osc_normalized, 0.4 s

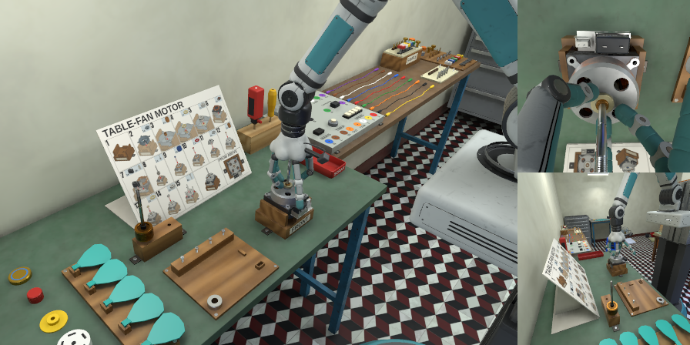R 517 106 135, 0 0 -100, 81 59 0, 26, tips 0 -22 146, 109 -35 132, 12 17 147, -12 17 147, -111 -36 131. Base. Camera 4 819 761, 54 -62 -57, -74 -68 4

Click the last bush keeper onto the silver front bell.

[0.004, 0.000, 0.023, 0.000, 0.000, 0.000, 0.67, 0.000, 0.007, 0.006, 0.006, 0.000, -0.002, 0.000, 0.000, 0.000, 0.005, -0.006, 0.002, -0.006, 0.000, -0.009, 0.000, 0.000, 0.000]
